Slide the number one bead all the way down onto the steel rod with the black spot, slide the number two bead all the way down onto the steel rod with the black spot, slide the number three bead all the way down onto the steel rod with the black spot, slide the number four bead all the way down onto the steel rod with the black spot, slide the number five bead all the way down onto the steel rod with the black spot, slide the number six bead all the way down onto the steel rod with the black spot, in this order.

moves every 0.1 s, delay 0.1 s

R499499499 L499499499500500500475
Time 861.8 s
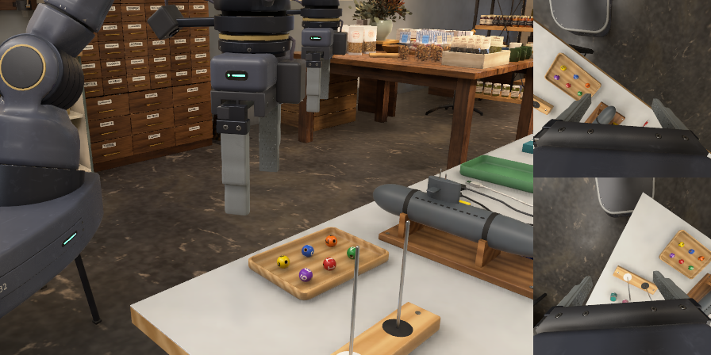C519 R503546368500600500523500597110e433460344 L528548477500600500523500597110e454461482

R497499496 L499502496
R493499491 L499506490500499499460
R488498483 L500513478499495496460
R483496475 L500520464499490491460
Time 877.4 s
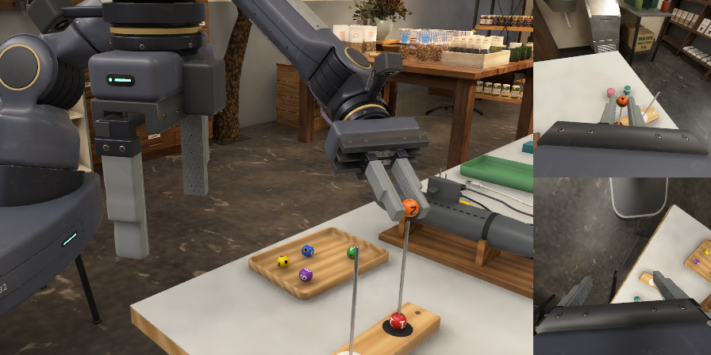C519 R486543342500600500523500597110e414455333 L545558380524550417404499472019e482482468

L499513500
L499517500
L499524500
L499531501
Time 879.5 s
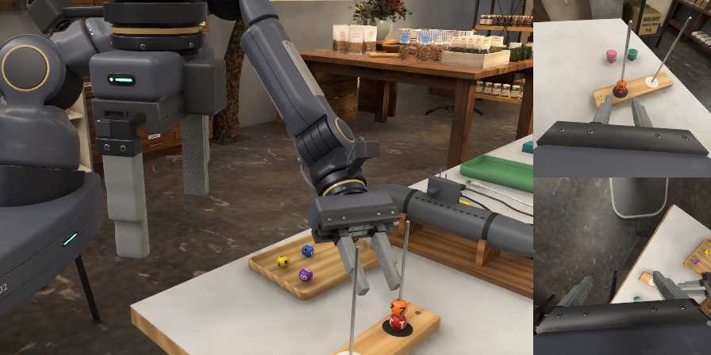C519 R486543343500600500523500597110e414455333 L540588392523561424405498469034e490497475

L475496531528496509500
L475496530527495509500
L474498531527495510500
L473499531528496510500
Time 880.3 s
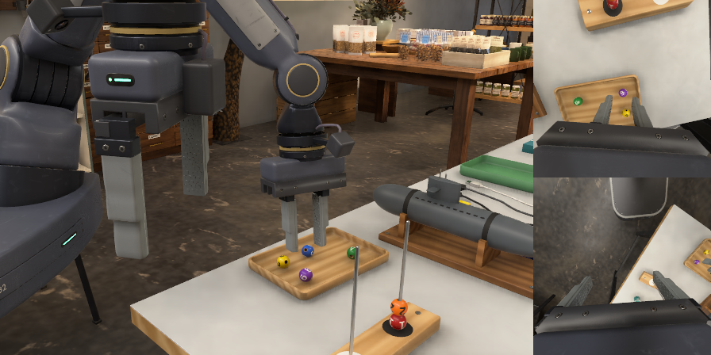C519 R486543342500600500523500597110e414455333 L520587416505599486410499457034e465469430

L481502520513498505500
L488503512506499502500
L494503507502500501500
hold
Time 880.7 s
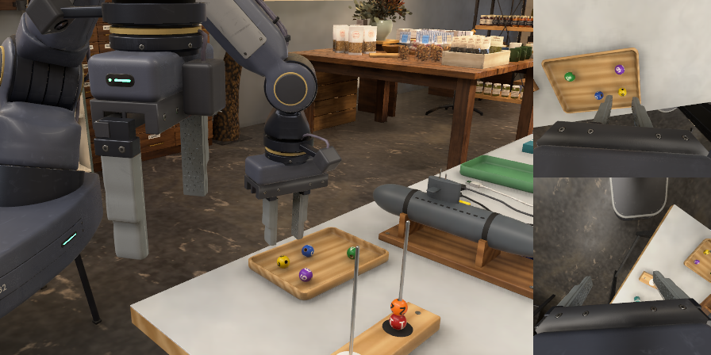C519 R486543342500600500523500597110e414455333 L511588424497600506411500454034e460471420

hold
L499499500
L499500500
L499506500
L499514500
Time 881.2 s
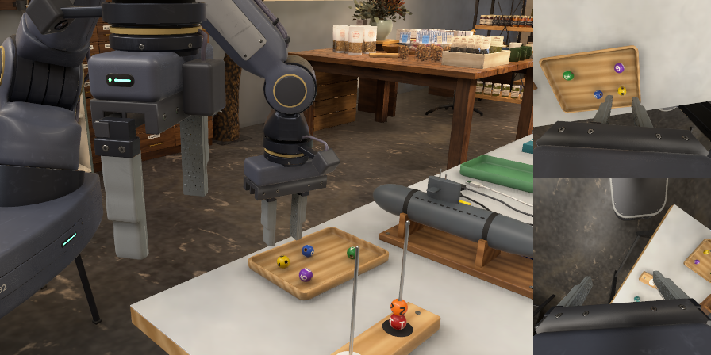C519 R486543342500600500523500597110e414455333 L511588424497600506411500454034e461471420

L499520501500499500500
L500522501
L500517501
L499510500500500499482
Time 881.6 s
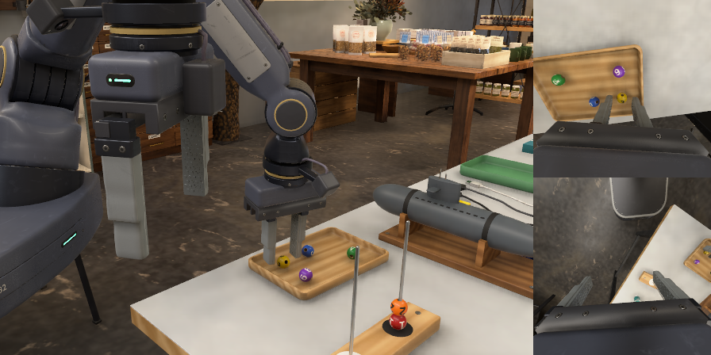C519 R486543342500600500523500597110e414455333 L511597425496600506412500453034e465475418

L499504500
hold
hold
L499498501
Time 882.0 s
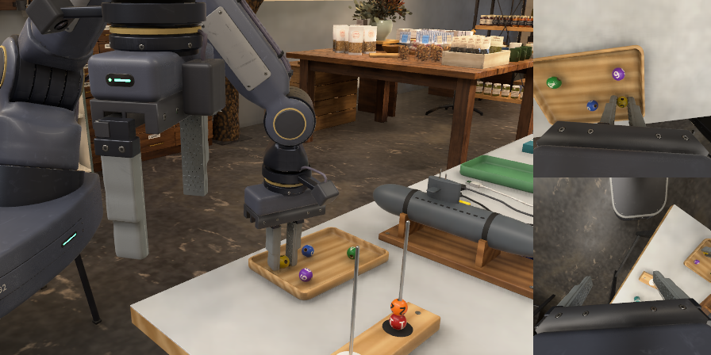C519 R486543342500600500523500597110e414455333 L511598424497600507412501453019e466477418

L499492501
L500483499499500500496
L504468495495501498500
L508456489490502495500
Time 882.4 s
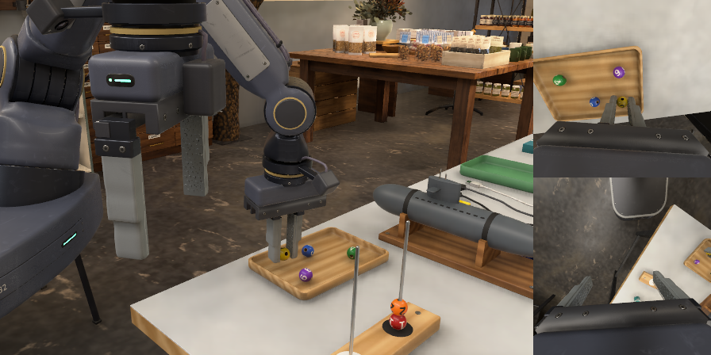C519 R486543342500600500523500597110e414455333 L512594424497600505412500453019e464475419

L513450482482504491500
L517450475475505488500
L522455470472505487500
L526458465471505487500
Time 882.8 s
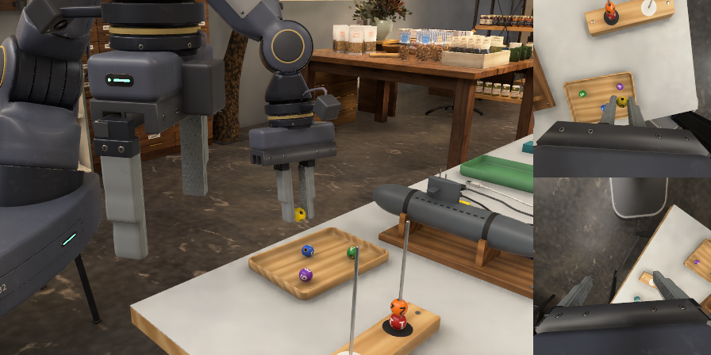C519 R486543342500600500523500597110e414455333 L518574415511597477409500458019e457462435

L529464461470506488500
L531468458469506488500
L533474455469506489500
L533480455470505490500
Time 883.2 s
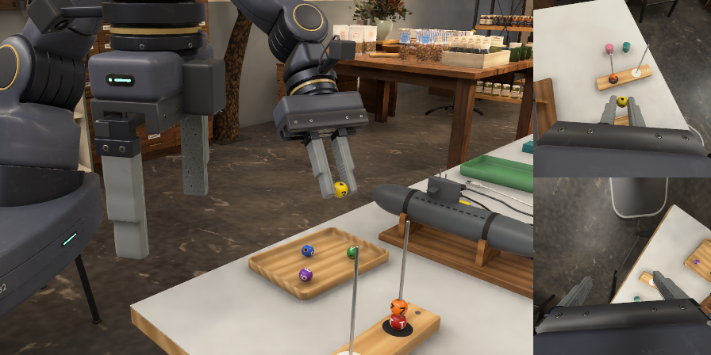C519 R486543342500600500523500597110e414455333 L530559399522576439406500466019e462462455

L531488459476504492500
L526494465483502494500
L518498474491501497500
L510500483496501499500
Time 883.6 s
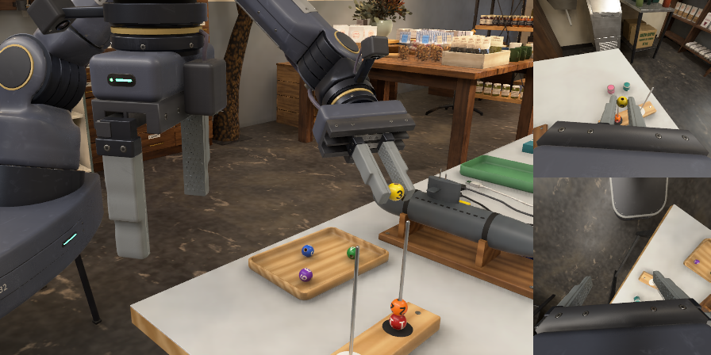C519 R486543342500600500523500597110e414455333 L543555383525552418404501471019e475473462

L504500491
hold
hold
hold
hold
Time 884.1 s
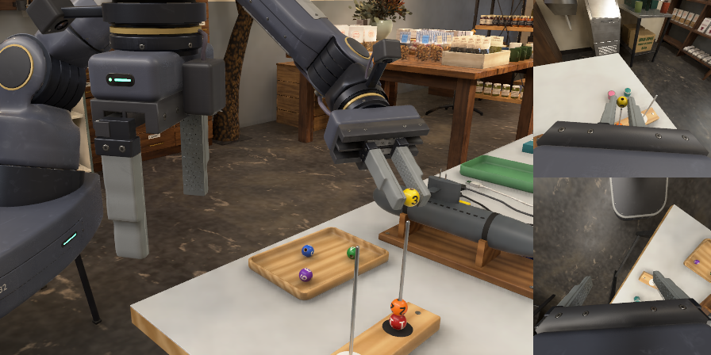C519 R486543342500600500523500597110e414455333 L545555380525550417404501472019e478476461

hold
L498500500
hold
L499500500
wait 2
L499502500
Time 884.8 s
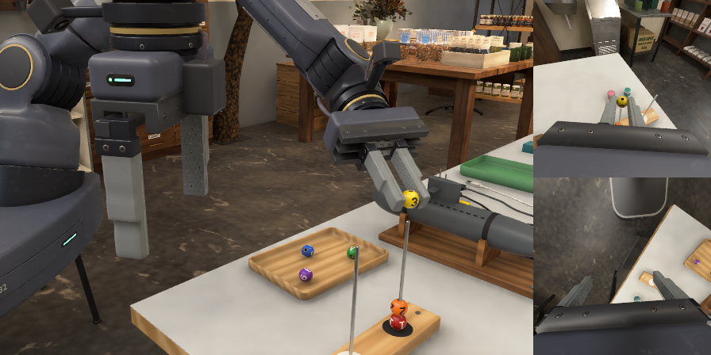C519 R486543342500600500523500597110e414455333 L545555379525550417404500472019e478476461

L499505500500500499500
L499508501
L499509501500500499500
L499510500
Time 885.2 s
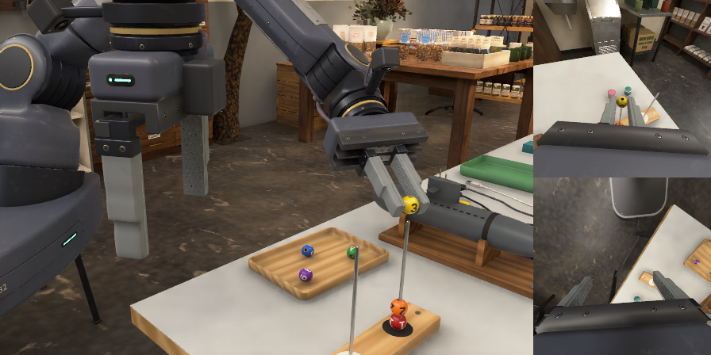C519 R486543342500600500523500597110e414455333 L545557380525550417404501471019e479477461

L499510500e505506497
L499511500
L499513500
L499519501
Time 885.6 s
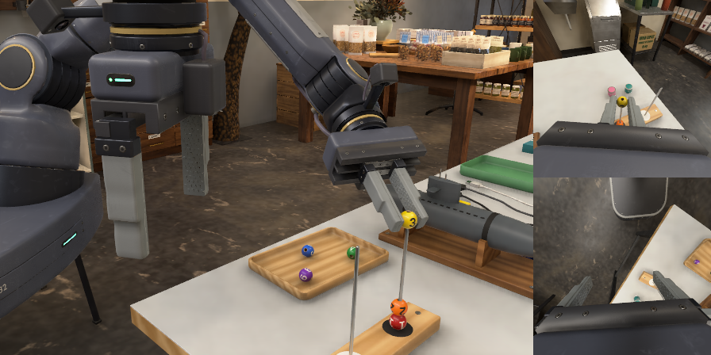C519 R486543342500600500523500597110e414455333 L545562379525550417404502472019e481480461

L499525501
L499531501
L499534500
L499530500
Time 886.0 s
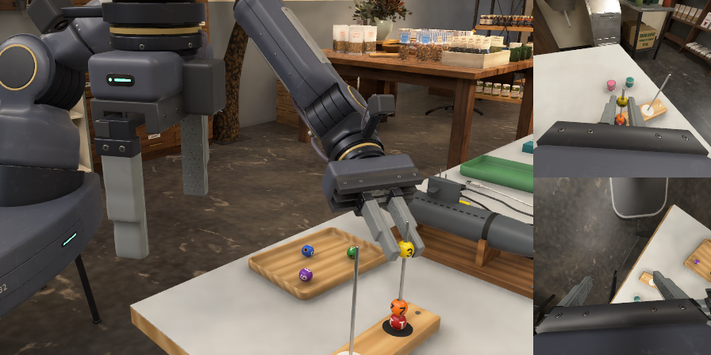C519 R486543342500600500523500597110e414455333 L545572380525550417404501472019e486487461

L499525500500499499515
L499517501
L499510501500500500500
hold
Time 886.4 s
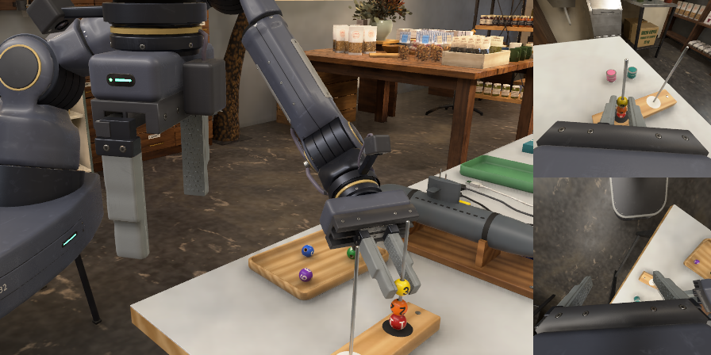C519 R486543342500600500523500597110e414455333 L545583380526550417404502471026e491495463

L499501500
hold
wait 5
L499498500
hold
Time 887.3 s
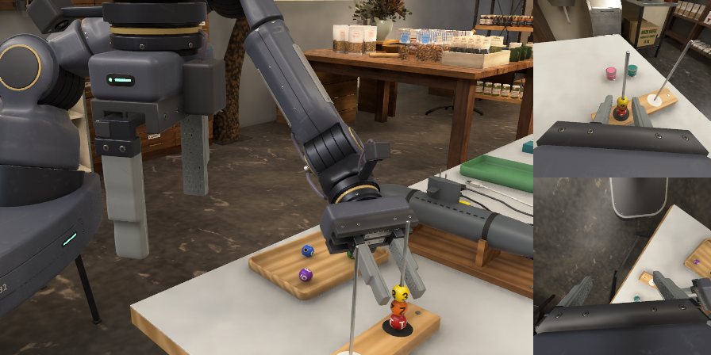C519 R486543342500600500523500597110e414455333 L545585380526550417404502471034e491496462

hold
hold
L497498506
L495497514501501500500
L492495525506503502500
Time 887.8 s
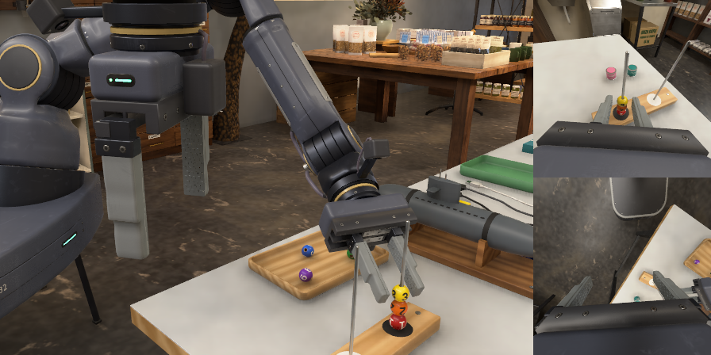C519 R486543342500600500523500597110e414455333 L544584381526550417404502471034e491495463

L491494532513505503500
L492496531520508505500
L494498528525510506500
L496499525527511505500
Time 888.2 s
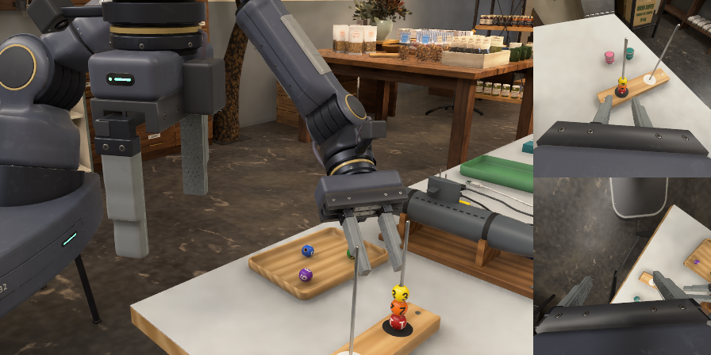C519 R486543342500600500523500597110e414455333 L541583393516567428402502480034e486486460

L497499525528511504500
L497499526530511503500
L497500526530511501500
L498500525529511500500
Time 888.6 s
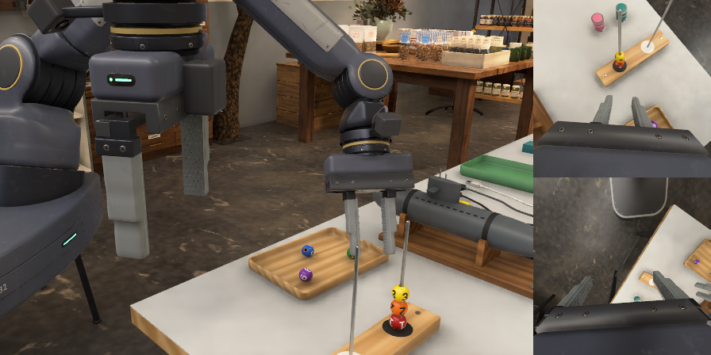C519 R486543342500600500523500597110e414455333 L540583402504588454400501494034e480480442

L499501525529511499500
L499501525529511498500
L498502524528511497500e487511458
L499502524528511496500e486513458
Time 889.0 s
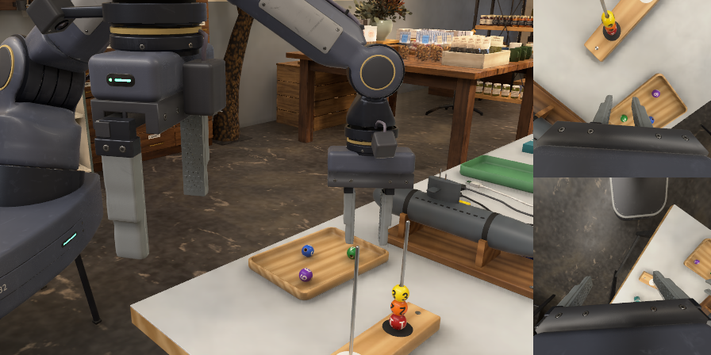C519 R486543342500600500523500597110e414455333 L540583414501600497401501512034e475481427

L499502524528511495500
L499502524528511493500
L499503524527511492500
L499503523524510492500
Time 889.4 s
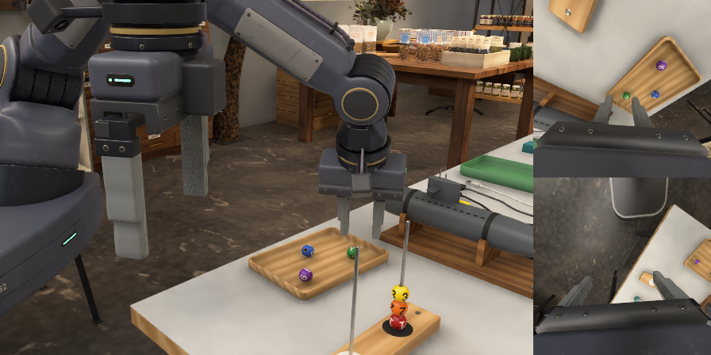C519 R486543342500600500523500597110e414454333 L540584424511593534404501528034e469486411

L499504522519508494500
L499504518513505496500
L499504514506503497500
L499503507502501499500
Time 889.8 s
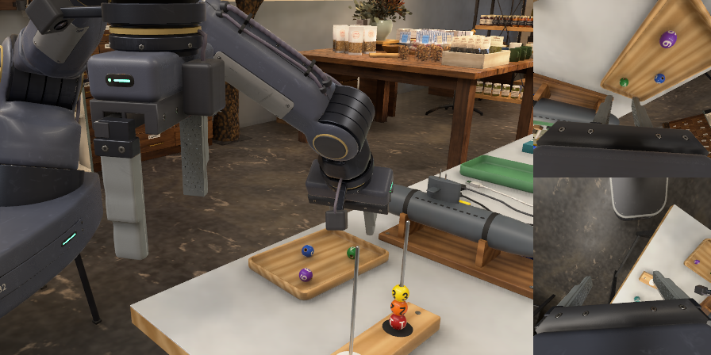C519 R486543342500600500523500597110e414454333 L540586432522582554407500538034e463493399

L499501503
hold
hold
L499507501
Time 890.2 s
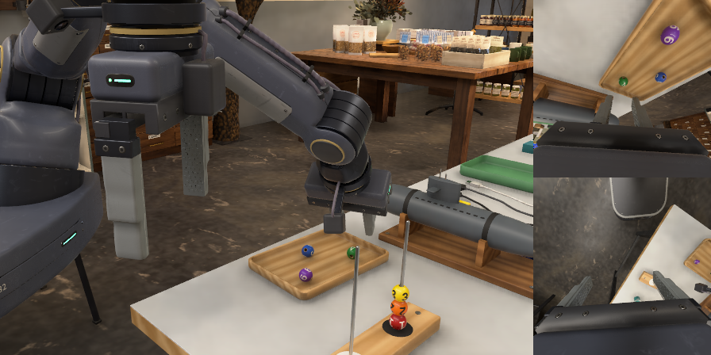C519 R486543342500600500523500597110e414454333 L540587433522581554407500538034e463493399

L499514501500500499500
L500520502
L499522501
L499518501
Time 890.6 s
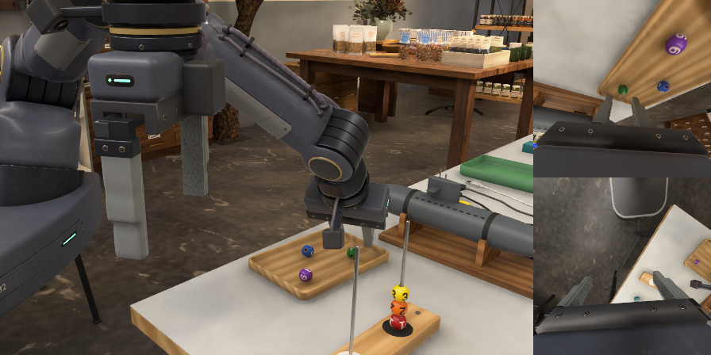C519 R486543342500600500523500597110e414454333 L540593433523581555407500538034e464497398

L499511501500500500482
hold
L500501500
hold
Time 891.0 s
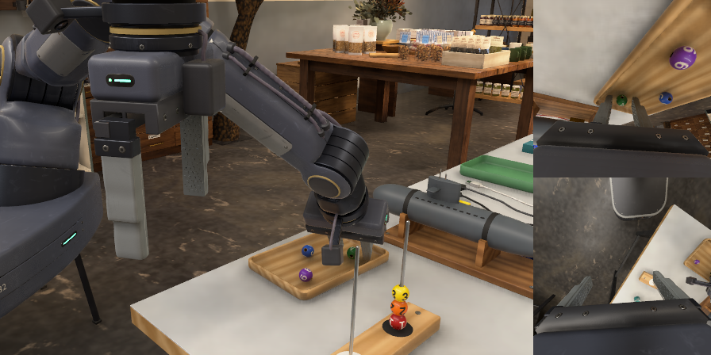C519 R486543342500600500523500597110e414454333 L540597433523581555407500538034e465501397

hold
hold
L499498501
L499492500500500500496
L499484499499500500500
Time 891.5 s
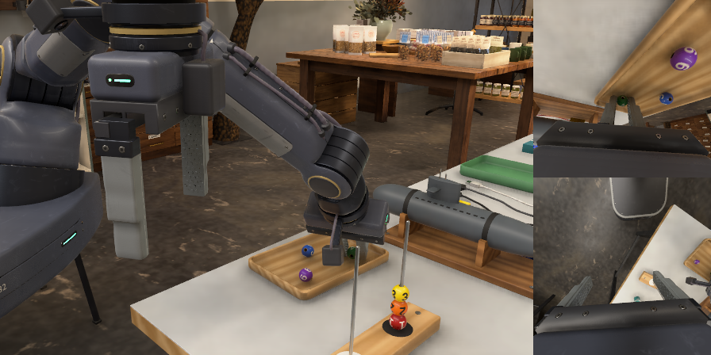C519 R486543342500600500523500597110e414454333 L540598433523581555407500538019e465501397

L500471496495499501500
L500462492490497504500
L500462488482495507500
L500467486476493509500
